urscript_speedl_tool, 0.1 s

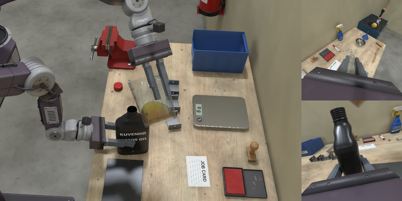R -44 1064 819, 95 28 11, 12 0 -99, 57. L 53 755 732, 31 68 -66, -91 1 -42, 22. Camera 1145, 2 73 68, 100 -3 0

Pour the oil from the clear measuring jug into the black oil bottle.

speedl(in_tool([0.000, 0.000, 0.000, 0.00, 0.00, 0.00]), a=5) # right
rq_move(145) # right
speedl(in_tool([-0.003, 0.145, 0.117, -0.25, 0.32, 0.25]), a=5) # left
rq_move(254) # left
